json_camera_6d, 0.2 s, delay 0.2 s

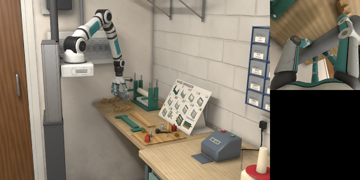R -127 32 2541, -1 97 25, -88 11 -45, 42, tips 0 -29 146, 92 -31 143, 16 24 146, -16 24 146, -93 -32 143. Base. Camera 1598, 1 -97 -25
{"arm": {"position": [-0.127, 0.032, 2.541], "rotation": [0.467, 0.224, -0.856, -0.884, 0.112, -0.454], "gripper": 0.042, "thumb": [0.000, -0.029, 0.146], "index": [0.092, -0.031, 0.143], "middle": [0.016, 0.024, 0.146], "ring": [-0.016, 0.024, 0.146], "little": [-0.093, -0.032, 0.143]}, "base": [0.000, 0.000, 0.000]}

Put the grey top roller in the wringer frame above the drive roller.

{"arm": {"position": [-0.099, -0.044, 2.522], "rotation": [0.460, 0.224, -0.859, -0.888, 0.110, -0.447], "gripper": 0.027, "thumb": [0.000, -0.004, 0.132], "index": [0.089, -0.029, 0.145], "middle": [0.006, 0.003, 0.135], "ring": [-0.007, 0.003, 0.135], "little": [-0.090, -0.030, 0.145]}, "base": [0.000, 0.000, 0.000]}
